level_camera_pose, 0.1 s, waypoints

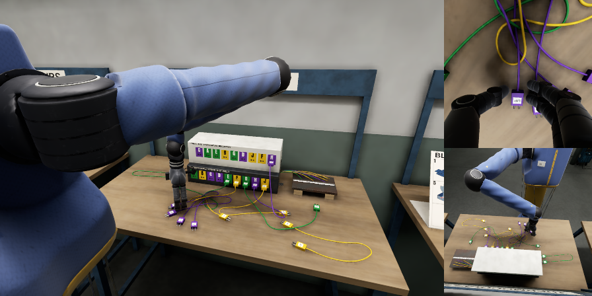R -205 644 932, -3 100 -3, 33 -2 -95, 33, tips 0 -29 177, 15 27 179, -15 27 178. Base. Camera 667, -1 38 92, 100 2 0
R449661483497600497533498405033t500500500i500500500m500500500 B500500500

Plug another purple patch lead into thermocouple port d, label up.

R445661481497600497533498405033
